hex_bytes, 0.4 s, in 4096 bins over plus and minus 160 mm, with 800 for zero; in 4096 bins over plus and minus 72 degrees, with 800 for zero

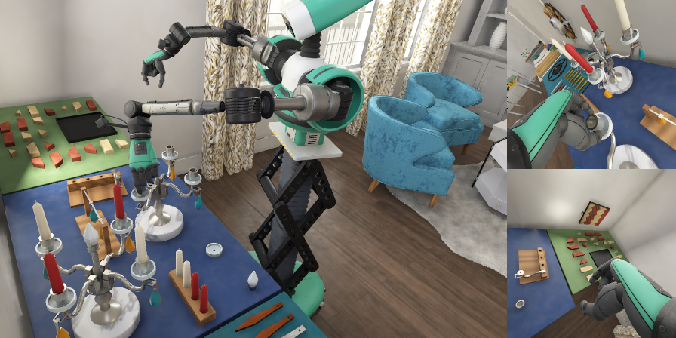R -347 475 1348, -1 100 -5, -96 0 29, 24, tips 15 20 124, 15 74 125, 6 44 74, -10 41 66, -22 40 59. L -285 625 870, 0 100 3, -29 -3 96, 20, tips 15 -23 124, 15 -72 126, 6 -43 74, -10 -40 66, -21 -39 60. Base. Camera 891, 5 52 85, 100 -9 0

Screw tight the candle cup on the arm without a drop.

800800800800800800C058008008008008008008008008008008008008008008007FA8067FE7FC7FE701CAF800800800800800800800800800800800800800800800800800800
